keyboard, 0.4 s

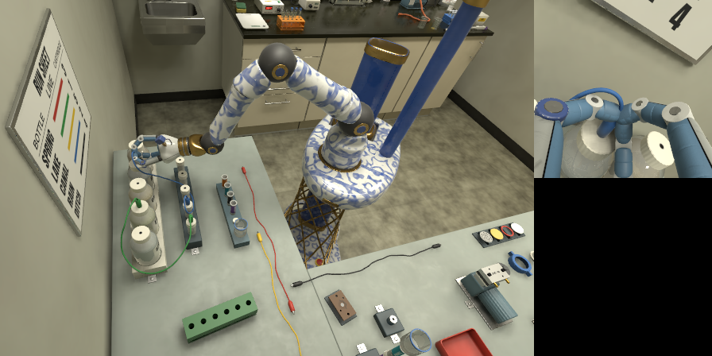R -334 703 678, -97 17 -15, -15 1 99, 0, tips 0 -11 131, 0 -1 132, -7 5 131. Base. Camera 1706, 10 74 66, 99 -13 0

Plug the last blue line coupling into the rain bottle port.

> d26 r12 w1 i1 z34 thumb 0 -28 11 index 39 23 19 middle -28 17 17
